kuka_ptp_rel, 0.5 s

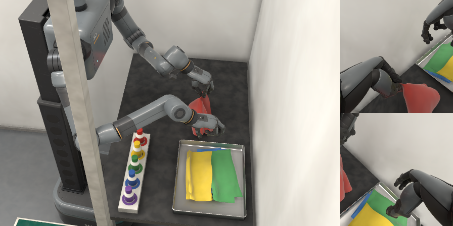R joints 13 29 -30 108 13 -58 25, 601 -133 195, 20 6 -98, 93 29 21, 60, tips 17 8 124, 27 85 125, 6 85 125, -13 40 67. L joints 14 21 -42 114 -11 -78 52, 543 62 216, 17 -1 -98, -98 0 -17, 0, tips 16 -35 122, 24 -49 124, 6 -51 121, -14 -43 56. Torso joints 794. Base. Camera 650 -1233 1492, -13 66 -74, 98 22 2

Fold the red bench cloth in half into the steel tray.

R: PTP_REL {A1 -0.08, A2 0.03, A3 0.02, A4 0.13, A5 -0.02, A6 -0.02, A7 0.01}
L: PTP_REL {A1 -3.78, A2 4.06, A3 3.66, A4 0.57, A5 3.90, A6 4.19, A7 -2.34}
